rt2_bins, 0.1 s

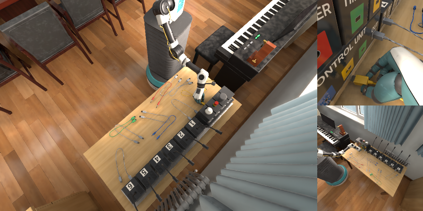R 625 -430 15, 51 -3 -86, -6 -100 0, 5, tips 15 33 125, 15 62 126, 6 43 74, -10 41 65, -22 39 60. Base. Camera 603 -1019 1199, -20 28 -94, 81 58 0

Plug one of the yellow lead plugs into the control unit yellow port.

0 128 128 128 128 128 128 255 129 135 125 129 121 125 128 128 128 128 128 127 128 128 128 128 128 128
